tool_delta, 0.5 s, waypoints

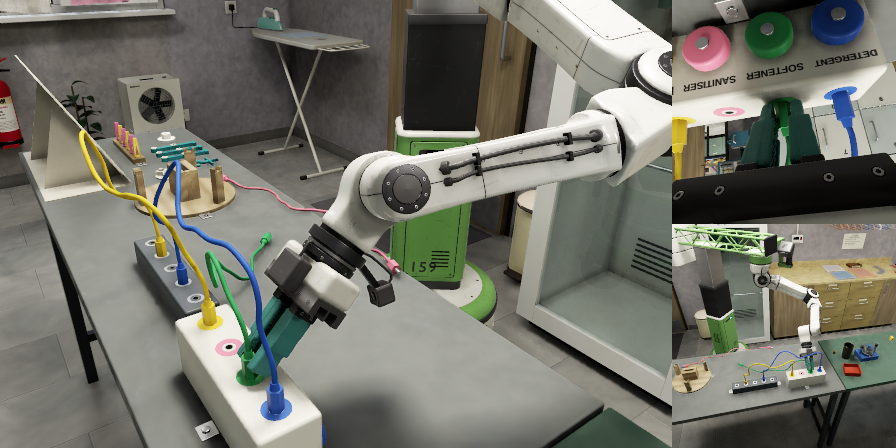R -85 379 465, -58 71 -39, 55 0 -83, 15. Base. Camera 1300, 0 43 90, 100 0 0

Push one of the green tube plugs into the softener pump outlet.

R500500500500499500519 B500500500
